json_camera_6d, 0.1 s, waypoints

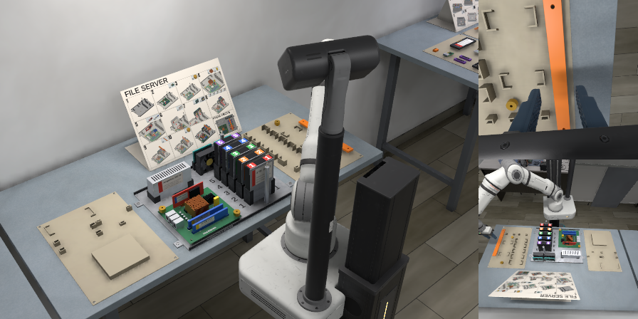R 321 -181 2082, 1 80 59, 79 -37 49, 42. Base. Camera 1208, -1 -80 -59
{"arm": {"position": [0.321, -0.181, 2.082], "rotation": [-0.618, -0.461, 0.636, 0.786, -0.375, 0.492], "gripper": 0.042}, "base": [0.000, 0.000, 0.000]}

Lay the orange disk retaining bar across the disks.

{"arm": {"position": [0.321, -0.173, 2.088], "rotation": [-0.615, -0.464, 0.638, 0.789, -0.366, 0.494], "gripper": 0.042}, "base": [0.000, 0.000, 0.000]}
